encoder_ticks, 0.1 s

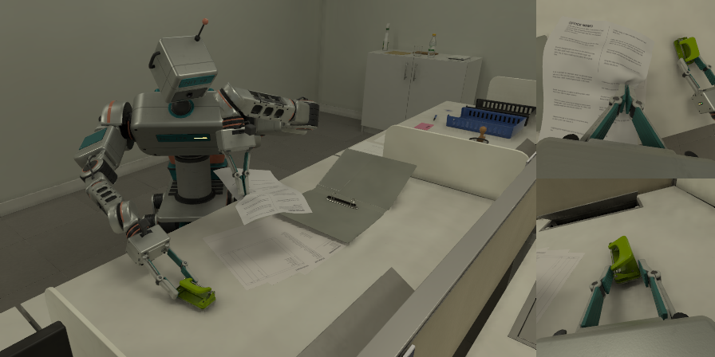R joints 117 -1 -66 35 -103 37 -36, 998 76 28, 62 65 -44, 73 -69 0, 52. L joints 151 32 -85 84 -139 126 27, 780 238 190, 35 12 -93, 35 -94 1, 2. Torso joints 55. Camera 1904 246 728, -91 5 -41, 6 100 0
3384,2035,1302,2448,875,2471,1634,52,3765,2407,1082,3007,464,3478,2359,2,55

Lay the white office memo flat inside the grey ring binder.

3381,2015,1281,2462,840,2448,1702,43,3786,2509,1066,3097,455,3527,2391,6,55
